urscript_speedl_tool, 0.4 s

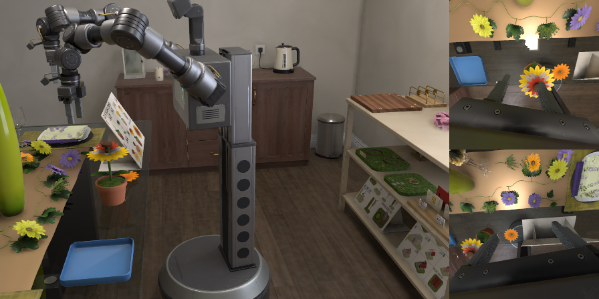R -709 399 1852, 0 100 0, -28 0 96, 110. L -532 468 1506, 0 100 -1, 14 1 99, 58. Base. Camera 833, 0 37 93, 100 1 0

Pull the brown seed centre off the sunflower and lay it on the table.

speedl(in_tool([0.000, 0.000, 0.000, 0.00, 0.00, 0.00]), a=5) # right
rq_move(0) # right
speedl(in_tool([-0.043, 0.049, 0.030, 0.00, 0.00, 0.68]), a=5) # left
rq_move(122) # left
set_base([0.000, 0.000, 0.000])
